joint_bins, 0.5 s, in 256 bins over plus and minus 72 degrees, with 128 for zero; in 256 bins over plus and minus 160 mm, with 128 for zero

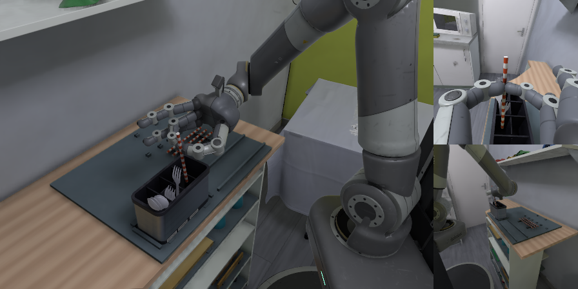R joints 46 11 -7 129 34 111 -93, 462 -100 232, 59 78 -22, 81 -59 9, 0, tips 0 -14 158, 30 94 176, 0 8 161, -30 94 176. Torso joints 566. Base. Camera 404 475 681, -3 -80 -60, -100 2 2

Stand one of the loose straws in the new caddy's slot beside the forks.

133 144 132 129 131 121 115 0 128 128 128 128 128 128 128 128 128 128 128 128 129 128 128 128
